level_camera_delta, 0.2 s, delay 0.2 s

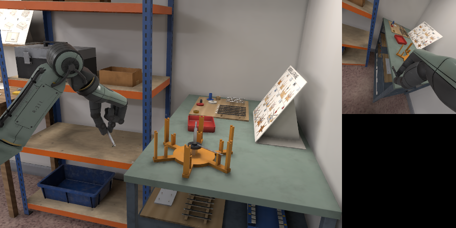R -184 323 798, -6 99 11, 73 -3 68, 0, tips 20 46 148, 22 66 150, 8 54 76, -13 51 67. Base. Camera 470, 1 32 95, 100 -3 0

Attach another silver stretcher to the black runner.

R500500500500500500500t502512496i502488495m500499500r500499501 B500500399
